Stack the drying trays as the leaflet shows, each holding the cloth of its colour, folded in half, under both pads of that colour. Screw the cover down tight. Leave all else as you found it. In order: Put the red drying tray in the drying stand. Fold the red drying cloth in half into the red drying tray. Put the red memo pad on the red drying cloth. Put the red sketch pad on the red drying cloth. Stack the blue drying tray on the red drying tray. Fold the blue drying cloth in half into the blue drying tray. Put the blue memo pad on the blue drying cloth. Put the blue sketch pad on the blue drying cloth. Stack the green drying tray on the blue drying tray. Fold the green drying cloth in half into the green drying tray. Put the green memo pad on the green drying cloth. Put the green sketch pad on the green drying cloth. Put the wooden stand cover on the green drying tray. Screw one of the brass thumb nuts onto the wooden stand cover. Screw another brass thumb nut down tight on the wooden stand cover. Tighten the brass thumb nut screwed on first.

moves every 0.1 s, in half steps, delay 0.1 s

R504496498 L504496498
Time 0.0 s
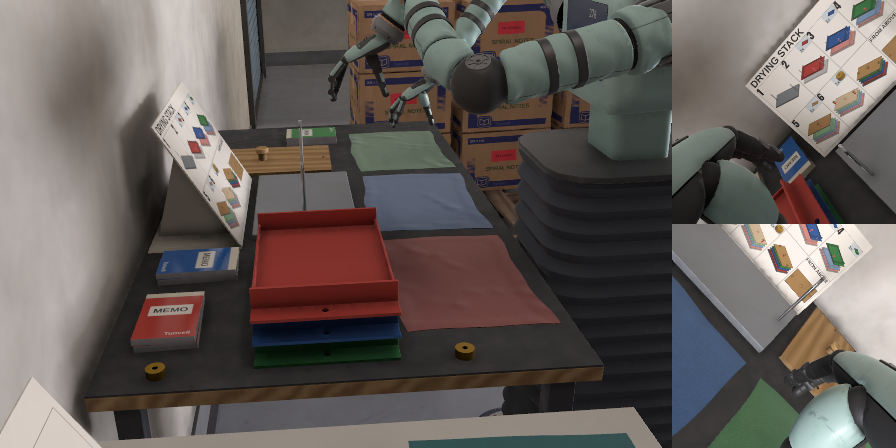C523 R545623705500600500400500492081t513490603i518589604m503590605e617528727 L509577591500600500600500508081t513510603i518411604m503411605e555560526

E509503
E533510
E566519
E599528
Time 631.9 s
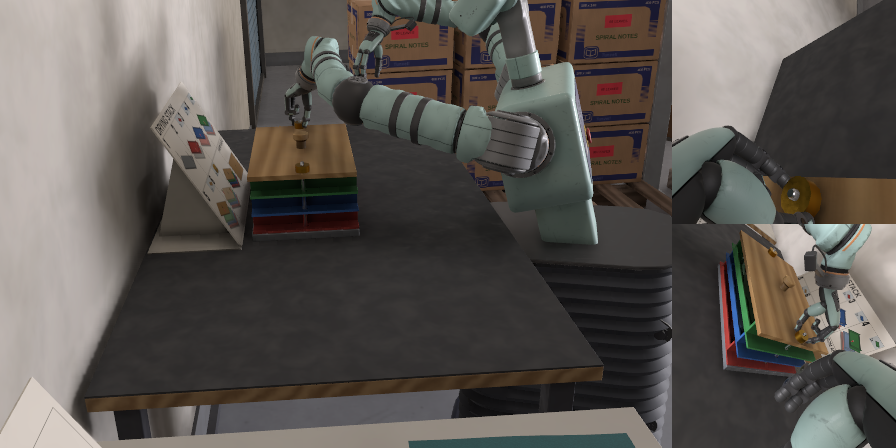C523 R519598734499600500434500425045t513511605i517568605m503568605e603569746 L473615684500600500576500435012t510477604i512443605m506463559e508581596

Lt498485496i504516495
Lt499484496i505516495
Lt499483497i504517495
Lt500483497i503517495
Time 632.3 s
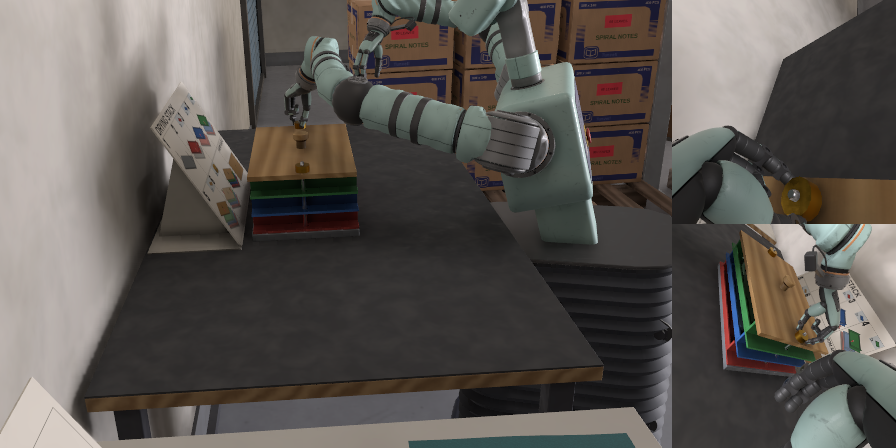C523 R519598734499600500434500425045t513511605i517568605m503568605e603569746 L473615684500600500576500435009t505475604i519444605m506463559e508581596

Lt502483498i501518495
Lt503484498i498518495
Lt497501501i503504500
Lt495506501i503501500
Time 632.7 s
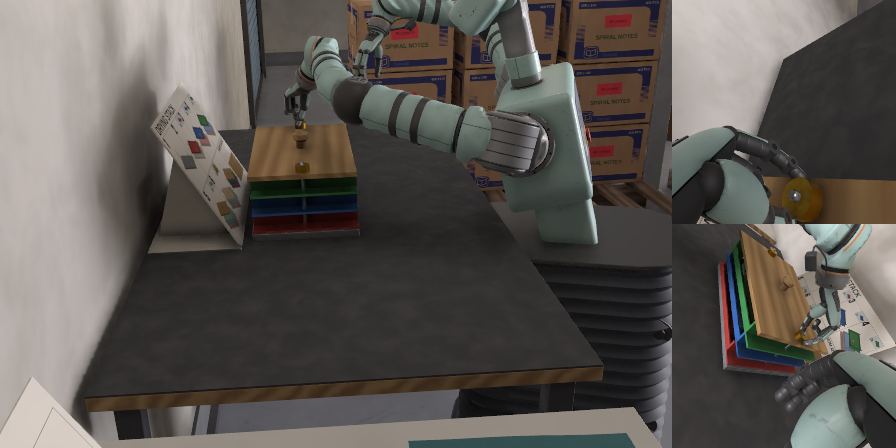C523 R519598734499600500434500425045t513511605i517568605m503568605e603569746 L473615684500600500576500435000t500466603i526446606m506463559e508581596

Lt495509501i504499499
Lt500508500i500497499
Lt507508500i493494499
Lt514509500i486493500
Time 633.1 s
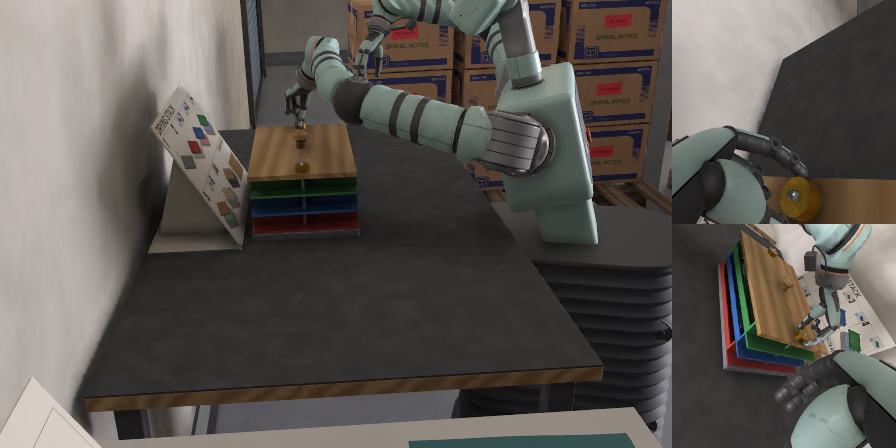C523 R519598734499600500434500425045t513511605i517568605m503568605e603569746 L473615684500600500576500435011t498476605i527443605m506463559e508581596

Lt515507500i485495500
Lt511501499i490501500
Lt506492499i497509499
Lt502484497i501516497
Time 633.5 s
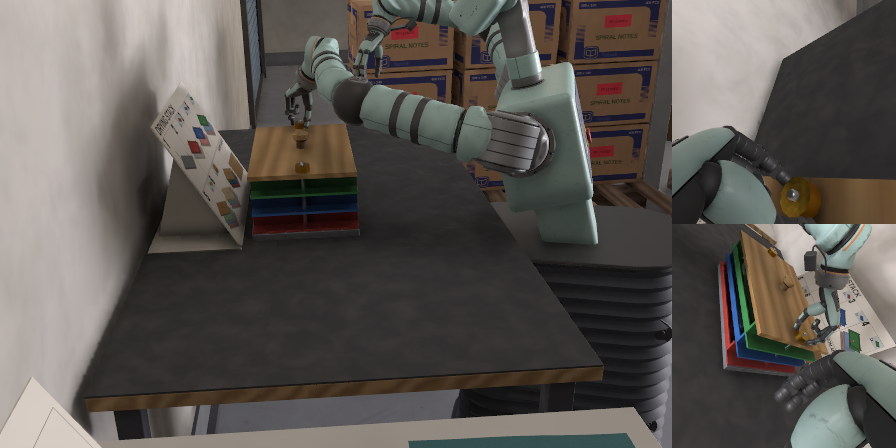C523 R519598734499600500434500425045t513511605i517568605m503568605e603569746 L473615684500600500576500435015t513480604i512441605m506463559e508581596

Lt501483496i502517496
Lt497485496
Lt497485496i503516496
Lt497484496i504516495
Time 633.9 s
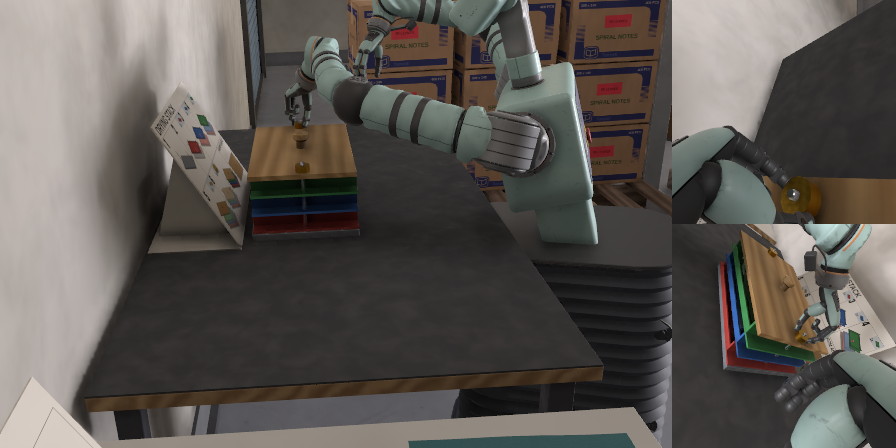C523 R519598734499600500434500425045t513511605i517568605m503568605e603569746 L473615684500600500576500435012t510477604i512443605m506463559e508581596

Lt498484496i505516495
Lt499483497
Lt500483497i503517495
Lt501483497i501518495
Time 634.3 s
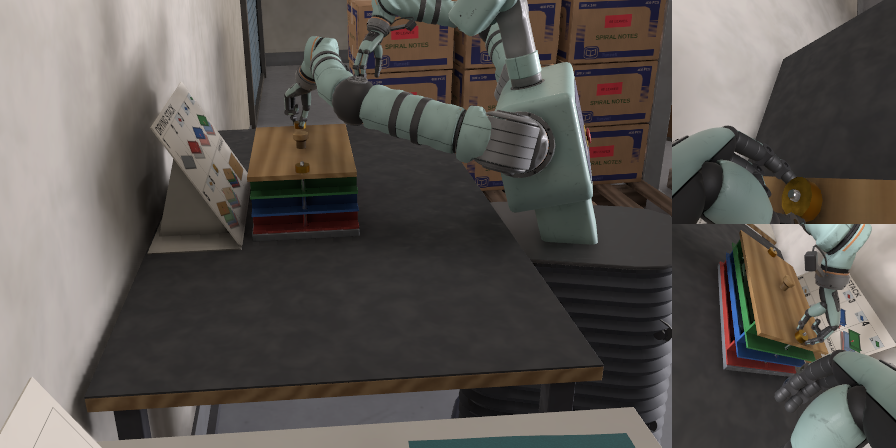C523 R519598734499600500434500425045t513511605i517568605m503568605e603569746 L473615684500600500576500435008t504474604i520444606m506463559e508581596

Lt503483498i500518495
Lt504485498i497518495
Lt496503500i504502499
Lt494507500i504500499
